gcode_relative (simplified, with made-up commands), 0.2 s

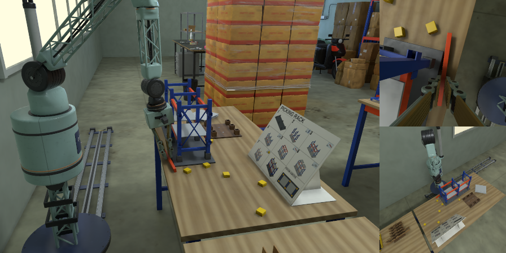R 556 -270 33, 17 1 -98, -98 -2 -17, 11. Base. Camera 294 -1469 658, 28 89 -37, 96 -29 1

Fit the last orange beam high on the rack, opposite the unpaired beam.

G91 G1 X-0.2 Y0.1 Z10.4 A0.0 B0.0 C0.0 S0.3
